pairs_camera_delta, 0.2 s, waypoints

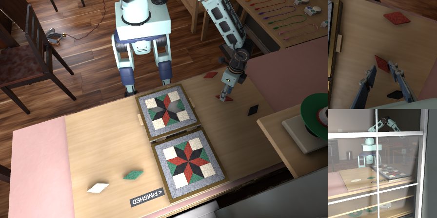R 305 -75 977, 4 51 86, 64 -67 37, 44. Base. Camera 870, -4 -51 -86

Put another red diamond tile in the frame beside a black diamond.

position x=+0 y=+2 z=+3 | base forward=+0 left=+0 turn_left=+0.0
